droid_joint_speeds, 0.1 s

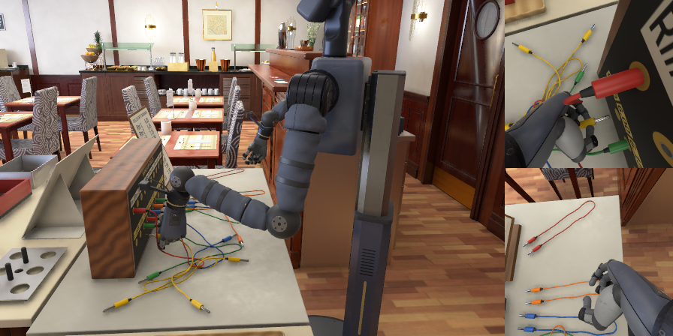R joints 82 74 -118 120 -131 46 -15, 455 -293 140, 40 64 -65, 9 -74 -67, 11, tips 17 28 106, 17 66 108, 7 43 74, -10 40 66, -21 39 59. L joints 2 14 2 105 9 -93 134, 491 311 63, 60 -37 -71, 39 -64 66, 2, tips 18 -34 106, 18 -56 110, 6 -45 62, -11 -43 56, -22 -42 51. Torso joints 791. Camera -140 1190 635, 33 -89 -31, -93 -35 1

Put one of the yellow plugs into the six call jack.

[0.00, -0.01, 0.00, -0.01, 0.00, 0.00, 0.00, 0.88, 0.000, 0.000, 0.000, 0.000, 0.000, 0.000, 0.000, 0.000, 0.000, 0.000, 0.000, 0.000, 0.000, 0.000, 0.000, -0.03, -0.01, 0.01, -0.05, -0.05, 0.25, -0.01, 1.00, 0.000, 0.000, 0.000, 0.000, 0.000, 0.000, 0.000, 0.000, 0.000, 0.000, 0.000, 0.000, 0.000, 0.000, 0.000, 0.000]
